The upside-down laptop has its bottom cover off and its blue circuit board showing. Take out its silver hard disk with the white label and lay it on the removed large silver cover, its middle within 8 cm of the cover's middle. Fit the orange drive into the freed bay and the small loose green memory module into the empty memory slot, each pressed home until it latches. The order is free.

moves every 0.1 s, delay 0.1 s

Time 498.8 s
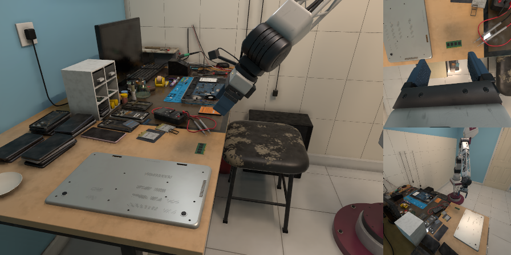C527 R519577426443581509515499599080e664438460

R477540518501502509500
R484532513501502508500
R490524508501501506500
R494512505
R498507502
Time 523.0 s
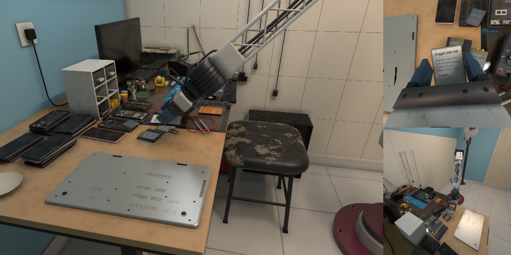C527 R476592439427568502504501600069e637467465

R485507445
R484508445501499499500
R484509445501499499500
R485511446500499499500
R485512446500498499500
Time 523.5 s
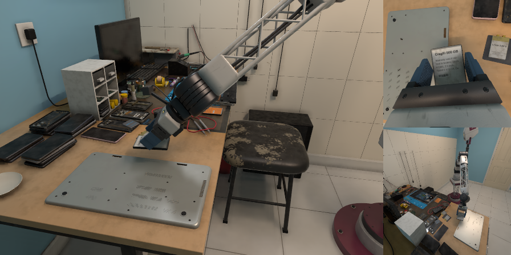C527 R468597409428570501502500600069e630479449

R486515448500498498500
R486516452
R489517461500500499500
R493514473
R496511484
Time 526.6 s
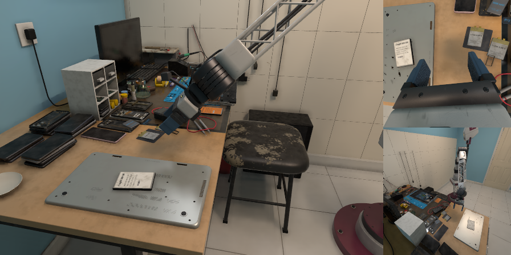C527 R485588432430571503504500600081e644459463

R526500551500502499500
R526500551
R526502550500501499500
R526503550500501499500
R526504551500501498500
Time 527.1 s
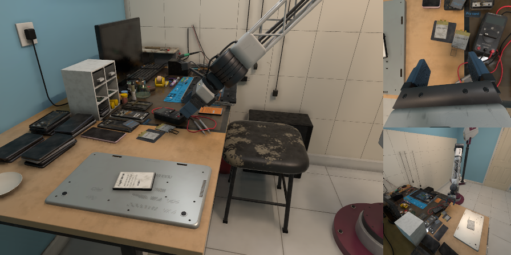C527 R498588459430572504506500600081e653452477

R526505550
R525507550500502499500
R526508550
R526510550500501499500
R525513549500501499500
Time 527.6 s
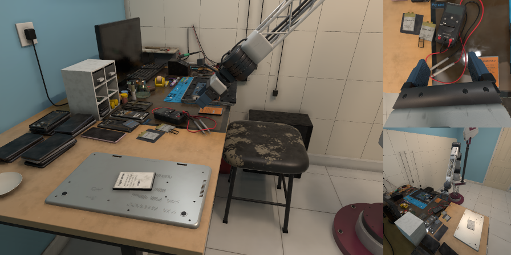C527 R512592486432573505508500600081e663450489

R522515544500502499500
R519516538
R514515527
R509512518
R505507508
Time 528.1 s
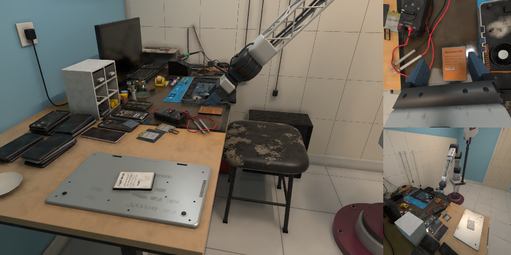C527 R521599505433574506510500600081e670456497

R502503503
R500499500500501500500
hold
R500500500
R497504501500502500500
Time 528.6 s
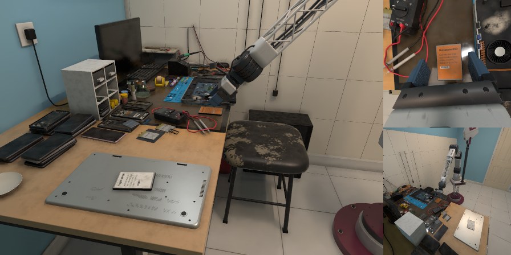C527 R522601507433574507511500599081e670457497

R492510501500505500500
R490515501500506500500
R493518501500505500500
R496516500500503500500
R499512500
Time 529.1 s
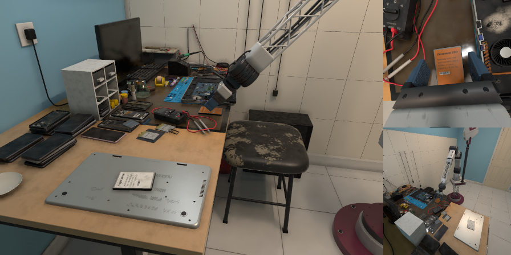C527 R519607507434574512518500598081e665464497

R499506500
hold
R500500500
hold
hold
R500500500500501500460
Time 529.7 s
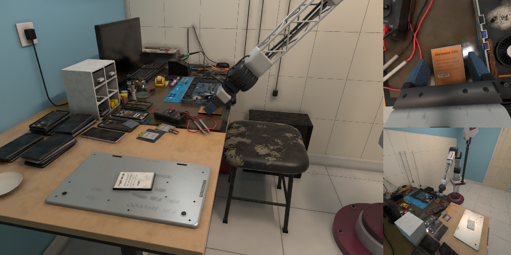C527 R519610507434574513519500598081e665465497

R500501500500501500460
R500501500500500500460
R500500500500500500460
R500499500500500500490
R500500499500500500490
R500499500500500500490
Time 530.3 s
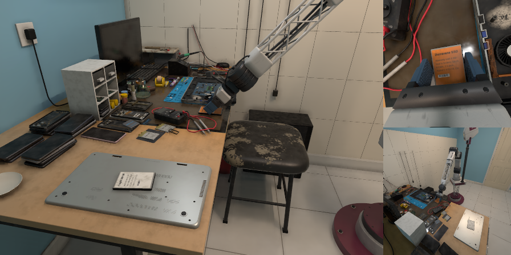C527 R519610507434574513519500598069e665465496

R500495500
R500489501
R500479507
R500470517
R501466531500499499500
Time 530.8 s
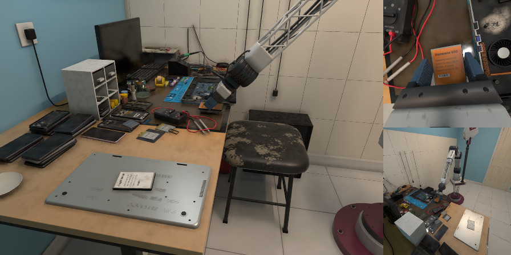C527 R518601511433574513519500598069e666458498

R502470544
R501477553
R501483557
R502488558500499500500
R501491558
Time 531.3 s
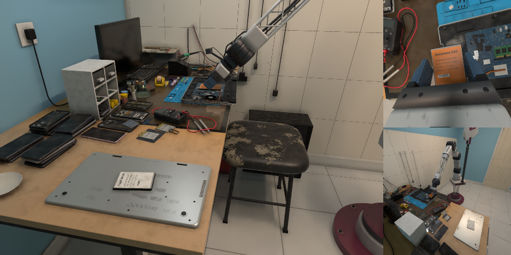C527 R519590537434574512518500598069e664445511

R501495558
R501497558
R501499558
R502501558
R502504558
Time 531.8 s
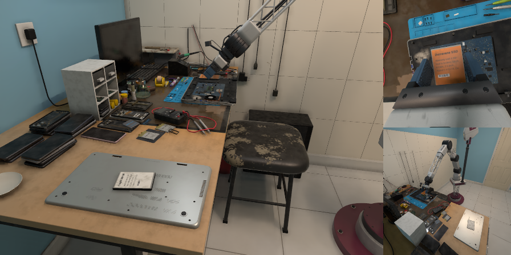C527 R519589568434574512518500598069e660444527

R501506558501499500500
R501510558
R501513556
R502517551500500501500
R501519544
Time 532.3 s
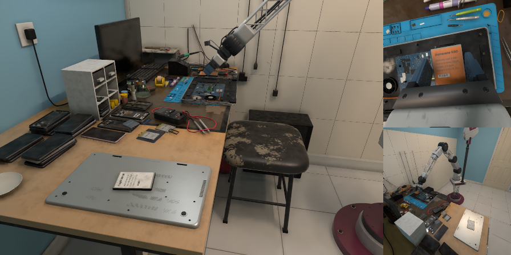C527 R520595598434574511516500599069e657452543

R501518531
R500514518500500500500
R500508509
hold
hold
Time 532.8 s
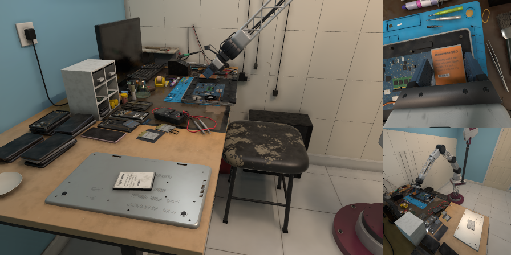C527 R520601607433574511516500599069e655457549

hold
R500500500
R500502500501499500500
R500507499503499500500
R501510499504500499500
R501510500503500499500
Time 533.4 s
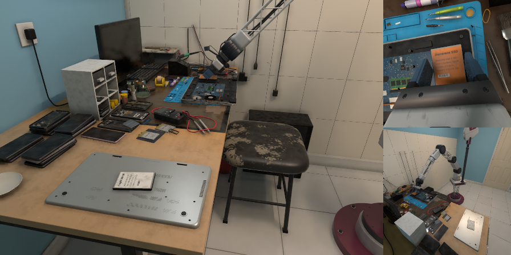C527 R520603607434574513516496599069e654459549

R500506500
R500503498501500500500
R500500498500500500500
R500502499497500500500
R500503501496500501500
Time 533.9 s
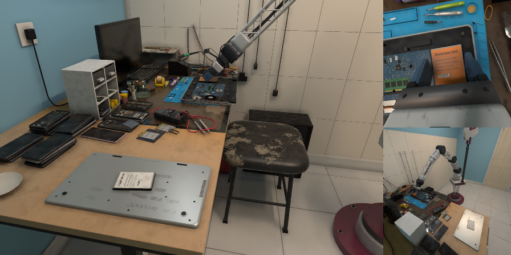C527 R520605607434574513516496599069e654460549

R500503501497500501500
R500502501498500500500
R500501500499500500500
hold
hold
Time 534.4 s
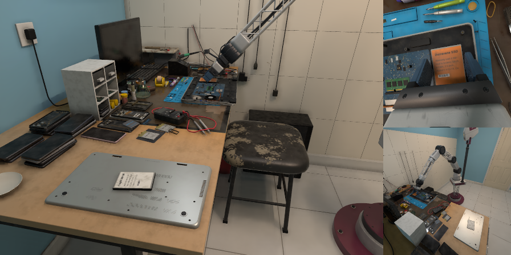C527 R520606607433574511516500599069e653460550

hold
R500501500500500500514
R500501500500500500507
hold
hold
R499497500
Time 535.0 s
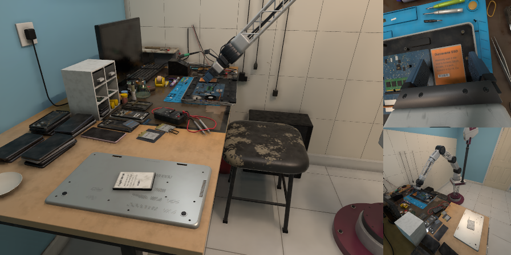C527 R520606607433574511516500599076e653461550

R499493500
R500493500
R500497500
hold
R500500500
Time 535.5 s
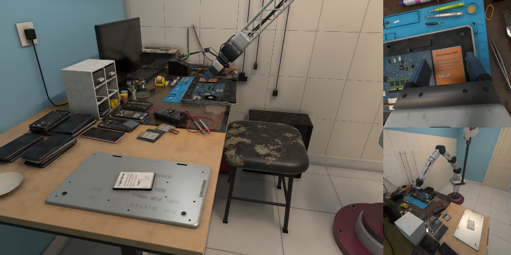C527 R520604607433574511516500599076e654459550

hold
hold
hold
R500500500500500500468
hold
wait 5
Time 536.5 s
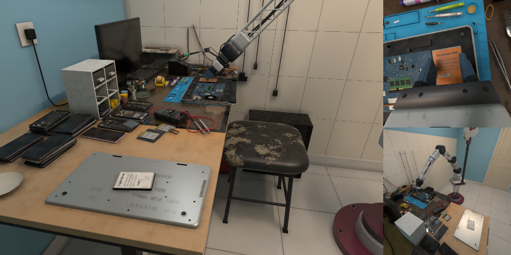C527 R520604607433574511516500599044e654459550

hold
R500501500
R500503500
R500505500
R500505500
hold
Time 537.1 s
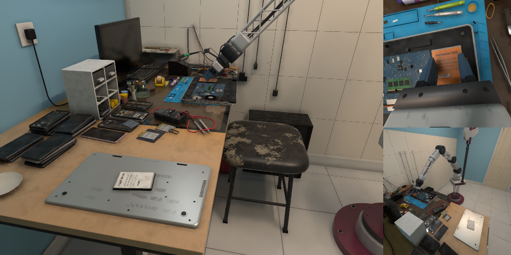C527 R520605607433574511516500599044e654460550

hold
R501492498500500500540
R503480495500500500540
R506466489500500500540
R510460482500500500540
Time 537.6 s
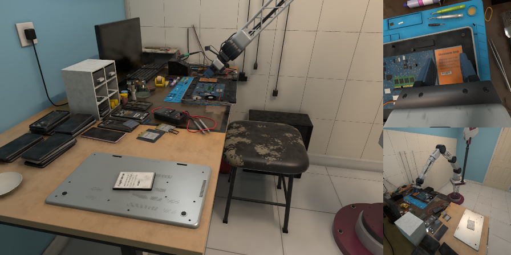C527 R521598604433574511516500599065e657455547

R513458476500500500529
R514462475
R511468479
R508476485
R505488492
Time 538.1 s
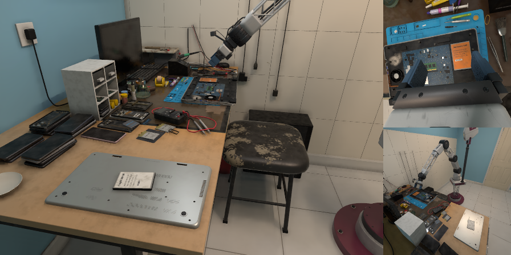C527 R527579594433574511516500599094e668440538

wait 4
R500500500
hold
R500500501
hold
hold
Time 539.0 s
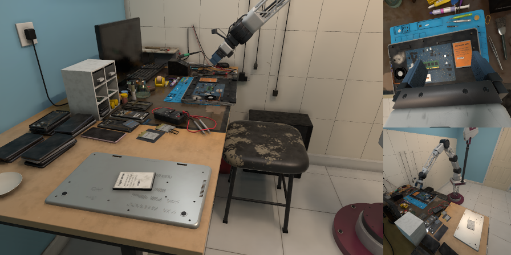C527 R528578593433574511516500599094e669440538

hold
hold
hold
hold
hold
